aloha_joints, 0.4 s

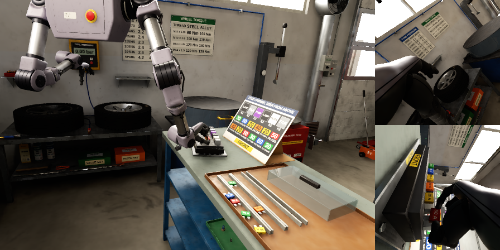R joints -40 25 64 -120 -55 115, 164 -529 81, 29 -85 -43, 93 15 34, 14, tips 16 26 108, 22 64 110, 5 45 62, -12 43 56, -28 40 51. L joints -25 5 135 0 -45 -2, 408 288 310, 47 8 -88, -88 10 -46, 96, tips 15 12 123, 26 -105 124, 5 -106 125, -16 -106 122, -40 -102 103. Torso joints 714. Base. Camera -1007 -579 508, 95 14 -29, 16 -99 5
[-0.437, 0.086, 2.357, -0.004, -0.785, -0.040, 1.00, 0.015, 0.012, 0.123, 0.026, -0.105, 0.124, 0.005, -0.106, 0.125, -0.016, -0.106, 0.122, -0.040, -0.102, 0.103, -0.700, 0.432, 1.115, -2.101, -0.960, 1.998, 0.14, 0.016, 0.026, 0.108, 0.022, 0.064, 0.110, 0.005, 0.045, 0.062, -0.012, 0.043, 0.056, -0.028, 0.040, 0.051, 0.714, 0.000, 0.000, 0.000]

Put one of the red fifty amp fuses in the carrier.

[-0.437, 0.088, 2.357, -0.004, -0.785, -0.038, 1.00, 0.015, 0.012, 0.123, 0.026, -0.105, 0.124, 0.005, -0.106, 0.125, -0.016, -0.106, 0.122, -0.040, -0.102, 0.103, -0.668, 0.417, 1.060, -2.137, -0.969, 2.029, 0.00, 0.017, 0.035, 0.105, 0.021, 0.055, 0.106, 0.005, 0.045, 0.062, -0.012, 0.043, 0.056, -0.028, 0.040, 0.052, 0.714, 0.000, 0.000, 0.000]
